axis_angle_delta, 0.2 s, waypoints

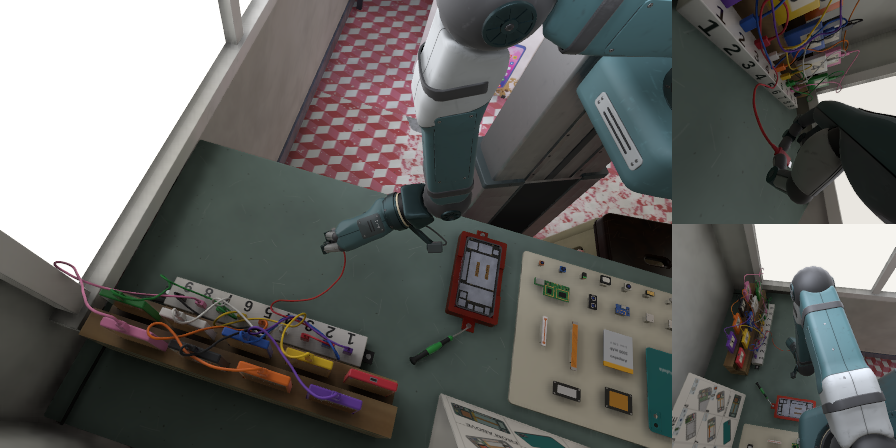R 13 -437 860, -38 -32 -86, 39 -91 17, 1, tips 19 34 106, 21 56 108, 6 45 62. Base. Camera 343 -538 1599, -43 13 -89, 14 99 7

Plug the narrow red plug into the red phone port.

position: 0.8 0.2 1.9; rotation: -0.09 -0.81 -0.57 9.6; gripper: 0.0; thumb: 0.1 0.5 -0.2; index: -0.1 -0.6 -0.3; middle: 0.0 0.0 0.1
base: 0.0 0.0 0.0
